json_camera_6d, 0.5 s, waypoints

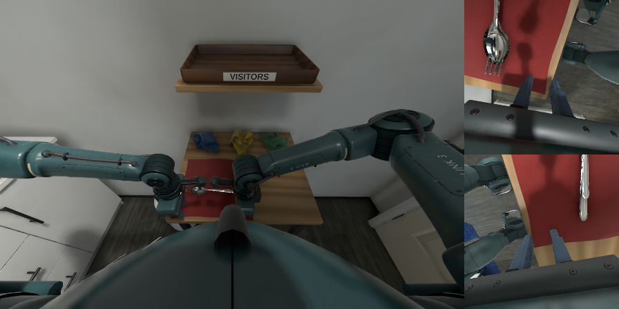R 34 177 508, 0 67 75, 1 -75 67, 31. L -164 177 505, 1 68 74, 0 74 -68, 30. Base. Head 0 48. Camera 536, 0 -67 -74
{"right": {"position": [0.034, 0.177, 0.508], "rotation": [-1.000, -0.008, 0.003, 0.008, -0.746, 0.666], "gripper": 0.031}, "left": {"position": [-0.164, 0.177, 0.505], "rotation": [1.000, -0.009, -0.003, 0.004, 0.738, -0.675], "gripper": 0.030}, "base": [0.000, 0.000, 0.000], "head": [0.001, 0.838]}

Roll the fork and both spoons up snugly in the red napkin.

{"right": {"position": [0.034, 0.184, 0.514], "rotation": [-1.000, -0.008, 0.003, 0.008, -0.746, 0.666], "gripper": 0.028}, "left": {"position": [-0.164, 0.181, 0.515], "rotation": [1.000, -0.012, -0.003, 0.007, 0.738, -0.674], "gripper": 0.030}, "base": [0.000, 0.000, 0.000], "head": [0.003, 0.836]}
